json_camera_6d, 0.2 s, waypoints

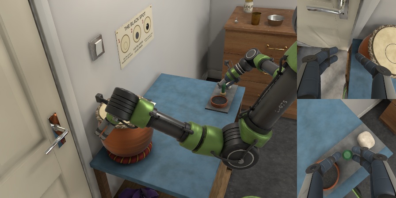R 409 -75 1535, -20 44 88, 86 -35 37, 25, tips 0 -22 146, 12 21 147, -12 21 147. L -145 101 965, -46 56 69, 40 -56 72, 40, tips 0 29 145, 12 -28 147, -12 -28 147. Base. Camera 1684, -8 -81 -58
{"right": {"position": [0.409, -0.075, 1.535], "rotation": [-0.465, -0.830, 0.308, 0.863, -0.348, 0.366], "gripper": 0.025, "thumb": [0.000, -0.022, 0.146], "index": [0.012, 0.021, 0.147], "middle": [-0.012, 0.021, 0.147]}, "left": {"position": [-0.145, 0.101, 0.965], "rotation": [-0.794, -0.607, -0.031, 0.400, -0.561, 0.725], "gripper": 0.040, "thumb": [0.000, 0.029, 0.145], "index": [0.012, -0.028, 0.147], "middle": [-0.012, -0.028, 0.147]}, "base": [0.000, 0.000, 0.000]}

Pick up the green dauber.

{"right": {"position": [0.409, -0.075, 1.535], "rotation": [-0.465, -0.830, 0.308, 0.863, -0.347, 0.366], "gripper": 0.016, "thumb": [0.000, -0.017, 0.146], "index": [0.012, 0.016, 0.147], "middle": [-0.012, 0.016, 0.147]}, "left": {"position": [-0.145, 0.101, 0.965], "rotation": [-0.794, -0.607, -0.031, 0.400, -0.561, 0.725], "gripper": 0.040, "thumb": [0.000, 0.029, 0.146], "index": [0.012, -0.028, 0.147], "middle": [-0.012, -0.028, 0.147]}, "base": [0.000, 0.000, 0.000]}
